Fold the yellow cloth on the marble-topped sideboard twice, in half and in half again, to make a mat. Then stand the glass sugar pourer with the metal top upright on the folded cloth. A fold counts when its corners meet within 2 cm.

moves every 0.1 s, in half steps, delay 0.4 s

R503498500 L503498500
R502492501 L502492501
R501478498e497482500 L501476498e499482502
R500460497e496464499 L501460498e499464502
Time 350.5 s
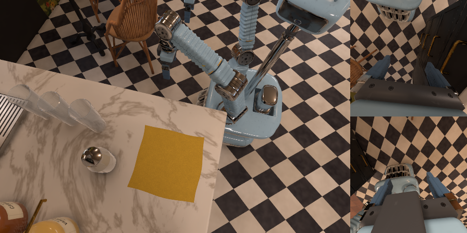C568 R520688476500600500526500597094e595657479 L494675378500600500474500403094e555657346

R501446498e498452499 L503448500e499452502
R502444501e497452498 L502446501e498454503
R502452501e500454500 L500452500e498454499
R503468500e503462502 L501466498e504460495
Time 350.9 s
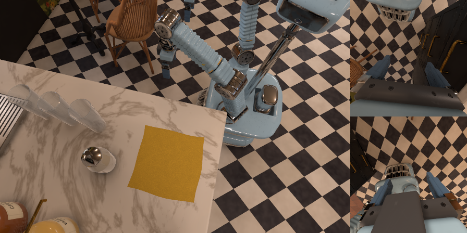C568 R520684476500600500526500597094e595654479 L494671378500600500475500403094e555654347

hold
R501496498
hold
hold
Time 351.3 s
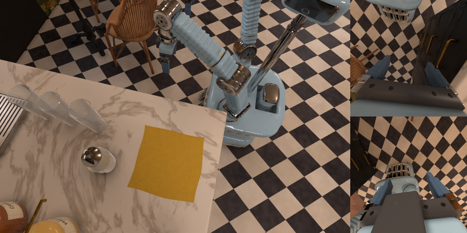C568 R520676477500600500526500597094e595647478 L494663378500600500474500403094e555647347

hold
L510480465502496514500
L517462429503490530500
L525448402505488538500
L525450402504488535500
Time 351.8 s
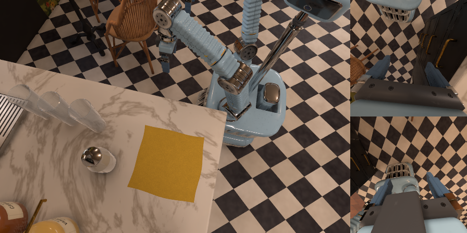C568 R520675476500600500526500597094e595644479 L494662378500600500474500403094e555644346

L523456403504490532500
L526460400502490531500
L529464400503490530500
L529468400503490527500
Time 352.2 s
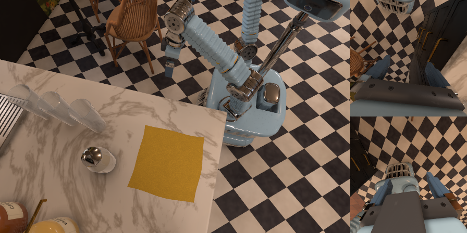C568 R520675476500600500526500597094e595644479 L497656365483598502480498402094e567644333

L529470400502492524500
L529470400502492524500
L530470398502492524500
L531470396502492524500
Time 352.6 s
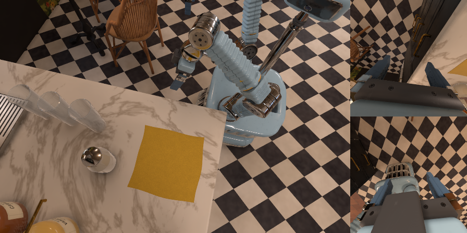C568 R520675476500600500526500597094e595644479 L502649346463593502487498401094e580647319

L530472398502492521500
L531474396502492521500e537530463
L531478396500492520500
L531480396501494518500
